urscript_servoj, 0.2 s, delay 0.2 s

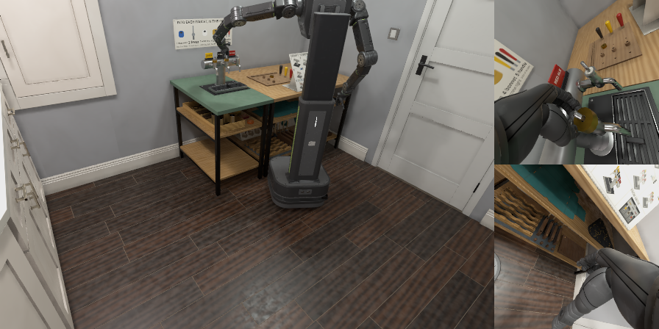R joints -40 13 0 83 2 -11 -2, 164 -297 723, -7 -19 -98, 99 13 -10, 81, tips 13 -10 103, 18 89 104, 3 90 105, -11 90 102, -24 88 86. L joints 35 78 -66 61 140 -39 -76, 443 574 990, 1 0 -100, -91 42 -1, 9, tips 0 -33 99, 20 -58 105, 5 -53 104, -9 -36 47, -18 -35 43. Torso joints 926. Base. Camera -1842 670 1515, 83 -11 -55, -10 -99 5
servoj([-0.6960, 0.2246, 0.0022, 1.4521, 0.0274, -0.1936, -0.0332]) # right
rq_move(0) # right
set_thumb([0.013, -0.010, 0.103]) # right
set_index([0.018, 0.089, 0.104]) # right
set_middle([0.003, 0.090, 0.105]) # right
set_ring([-0.011, 0.090, 0.102]) # right
set_little([-0.024, 0.088, 0.086]) # right
servoj([0.6092, 1.3593, -1.1508, 1.0619, 2.4423, -0.6833, -1.3336]) # left
rq_move(225) # left
set_thumb([0.000, -0.033, 0.099]) # left
set_index([0.020, -0.058, 0.105]) # left
set_middle([0.005, -0.053, 0.104]) # left
set_ring([-0.009, -0.036, 0.047]) # left
set_little([-0.018, -0.035, 0.043]) # left
set_torso([0.926])
set_base([0.000, 0.000, 0.0000])

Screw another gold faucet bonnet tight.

servoj([-0.6940, 0.2245, 0.0018, 1.4514, 0.0274, -0.1954, -0.0334]) # right
servoj([0.6045, 1.3653, -1.1550, 1.0789, 2.4419, -0.6815, -1.3264]) # left
rq_move(111) # left
set_thumb([0.009, -0.009, 0.104]) # left
set_index([0.020, -0.069, 0.105]) # left
set_middle([0.005, -0.069, 0.106]) # left
set_ring([-0.009, -0.035, 0.052]) # left
set_little([-0.018, -0.034, 0.047]) # left
set_base([0.000, 0.000, 0.0007])
